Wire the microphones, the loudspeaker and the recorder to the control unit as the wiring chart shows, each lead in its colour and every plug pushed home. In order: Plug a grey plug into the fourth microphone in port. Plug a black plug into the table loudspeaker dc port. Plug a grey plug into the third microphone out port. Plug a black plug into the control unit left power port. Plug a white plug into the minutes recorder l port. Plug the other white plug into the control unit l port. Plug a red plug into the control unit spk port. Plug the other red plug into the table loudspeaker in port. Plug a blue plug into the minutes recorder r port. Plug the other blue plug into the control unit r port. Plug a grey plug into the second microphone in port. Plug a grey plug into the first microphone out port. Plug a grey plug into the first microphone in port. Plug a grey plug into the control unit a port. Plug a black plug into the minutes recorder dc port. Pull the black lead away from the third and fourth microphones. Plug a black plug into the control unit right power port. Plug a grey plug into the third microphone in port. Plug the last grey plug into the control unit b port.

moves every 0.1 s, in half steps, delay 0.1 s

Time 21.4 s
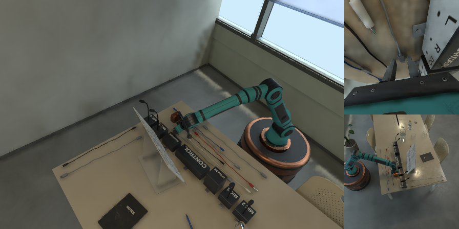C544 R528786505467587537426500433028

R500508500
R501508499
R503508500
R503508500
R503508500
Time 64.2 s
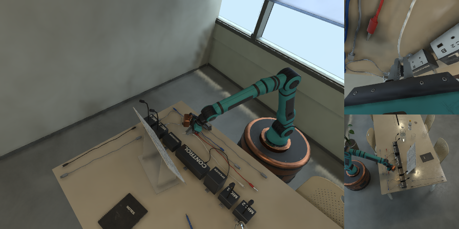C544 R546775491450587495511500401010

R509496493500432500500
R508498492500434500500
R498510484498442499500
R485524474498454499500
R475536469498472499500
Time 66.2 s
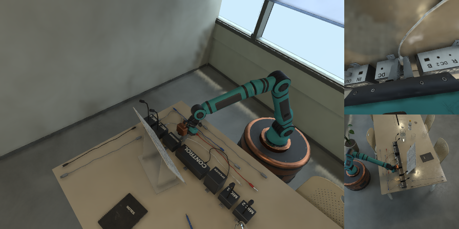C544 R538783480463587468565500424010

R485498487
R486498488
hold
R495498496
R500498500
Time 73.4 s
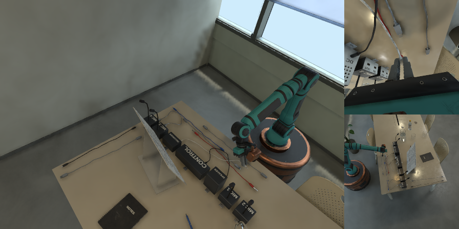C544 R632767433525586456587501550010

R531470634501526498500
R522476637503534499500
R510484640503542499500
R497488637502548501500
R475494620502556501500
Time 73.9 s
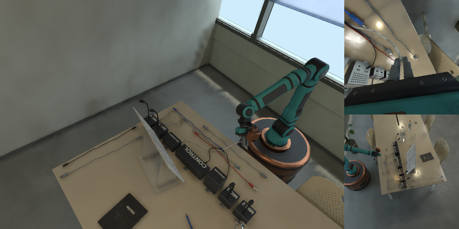C544 R636762465512586451597500524010

R447498596502562500500
R417502564502564500500
R398506537502564502500
R385508518502566502500
R380510506500566502500
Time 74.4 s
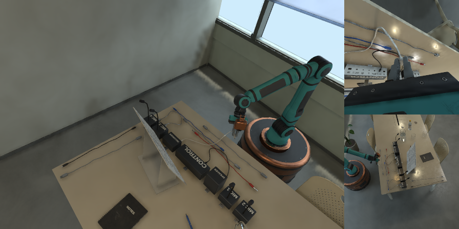C544 R618763479488587452597499475010

R373510498501566502500
R371514487501564502500
R374522462501556502500
R380534438499548503500
R394542417500536503500
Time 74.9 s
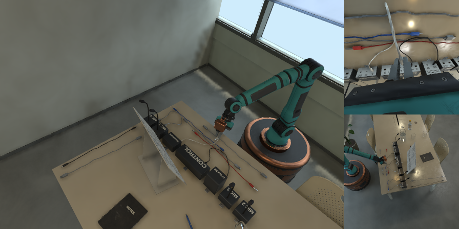C544 R587769472467587464573499431010

R409546407500526503500
R424550412500516503500
R435552426500510503500
R447548445
R462538462
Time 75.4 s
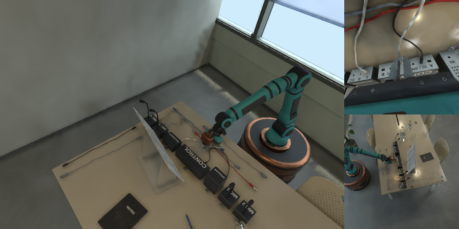C544 R572779457463587468565500424010

R479522479
hold
hold
hold
hold
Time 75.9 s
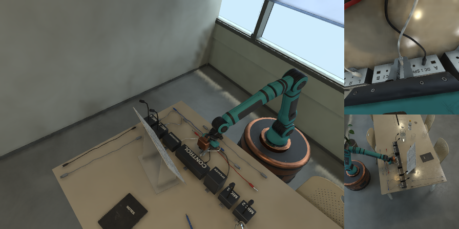C544 R569782454462587468565500424010

hold
R501498498
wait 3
R494498492
R485498484
R482498482
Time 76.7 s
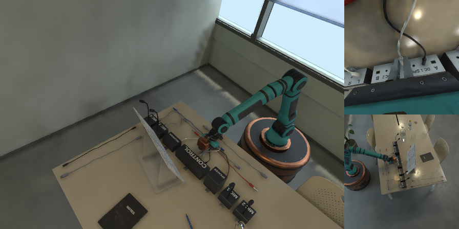C544 R567783452462587468565500424010

R483496486
R488494490
R489496491
R489498488
R488498487
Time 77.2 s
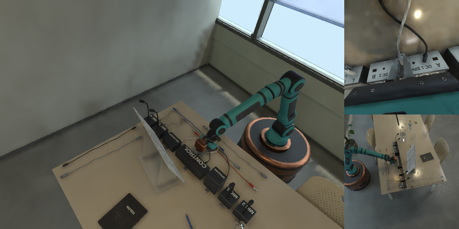C544 R564782450462587468565500424010

R488498487
R486498488
R486498488
R492498493
R497498497
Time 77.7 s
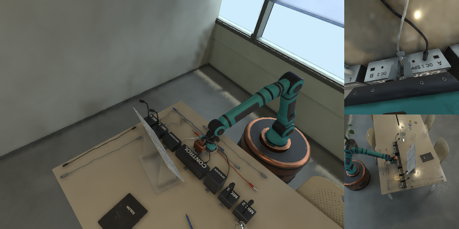C544 R563782449463588468565500424010

R502498501
hold
hold
R503498500499500502512
hold
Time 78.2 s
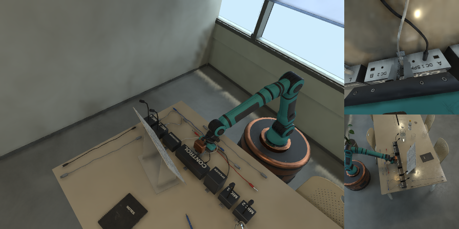C544 R563783448462587468565500424016

hold
R502496501
R502490501500502500500
R502464507500508500500
R504436517500516500500
R506434536500534500500
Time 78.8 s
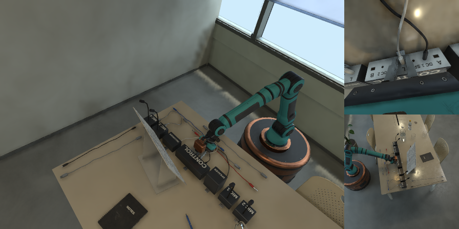C544 R563780449461587468563500422022

R508456555500552500500
R509474567500564500500
R509480569500568500500
R511480570502568501500
R511484571502568501500
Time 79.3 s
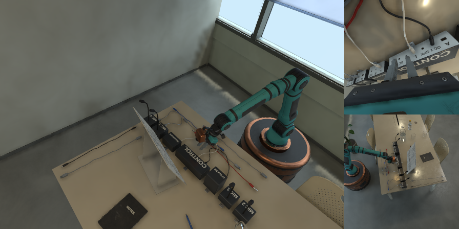C544 R565771462452587487524499403022

R512490572502568500500
R512496573500568500500
R511502572502568500500
R513508571502570500500
R513512571502570500500
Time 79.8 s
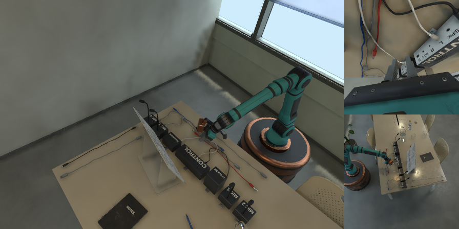C544 R567770478452587514471499404022

R514514569502568499500
R514514564502562499500
R512514556502554499500
R510512545502544499500
R509508533501532499500
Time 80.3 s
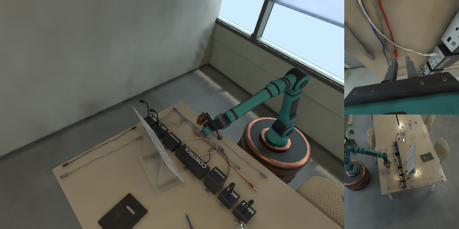C544 R570773493464587535429499429022

R506502520501518499500
R505498510500508500500
R503498503
hold
hold
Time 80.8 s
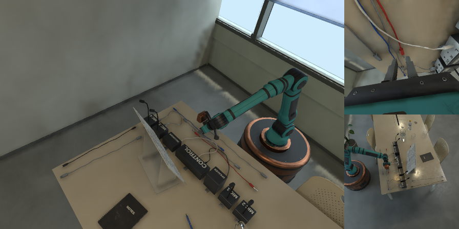C544 R571774496469587539422500438022

R491520511500500500497
R481542523
R475560528
R477556525
R486546517502498501500
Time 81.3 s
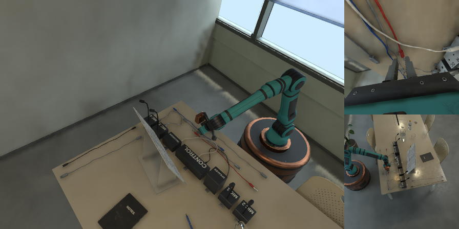C544 R567782500469587539422500438019

R494536511
R500522503
hold
hold
hold
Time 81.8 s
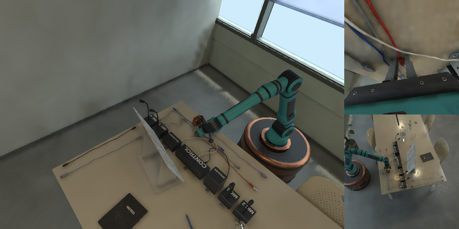C544 R566788501468586539422500437019

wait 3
R503494500
hold
hold
R502498501
hold
R502498501500500500481
hold
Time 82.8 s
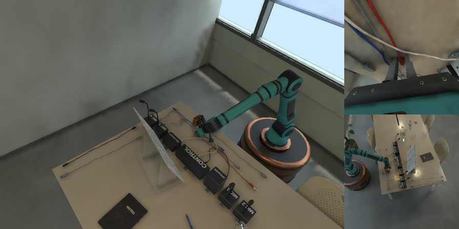C544 R566788502468586539422500437017

hold
hold
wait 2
R504460501
R510426503500494500500
R533404516500476500500
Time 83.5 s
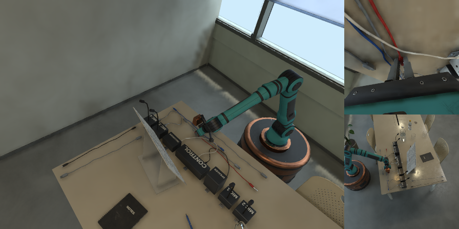C544 R567780502468587538424500435012

R560414531500458500500
R577430537499444501500
R583446529499438501500
R580462508500436500500
R575472488500436500500
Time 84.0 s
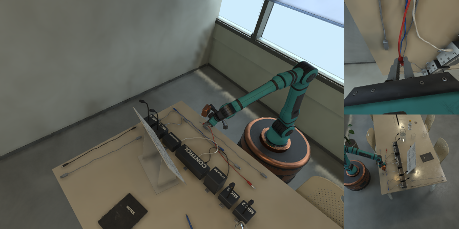C544 R582768508455586522456500410012

R571482463500436500500
R566488443500434500500
R567494431500434500500
R566494426498434498500
R563496423498436498500
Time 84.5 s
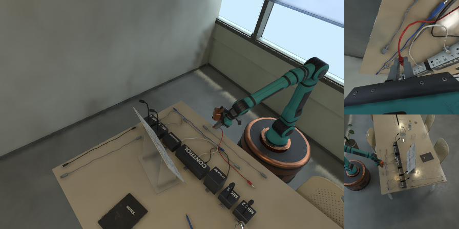C544 R597765495450586498506501400012

R557496420498436500500
R534506408498436500500
R504512395498438499500
R460524392499450497500
R427532393498464499500
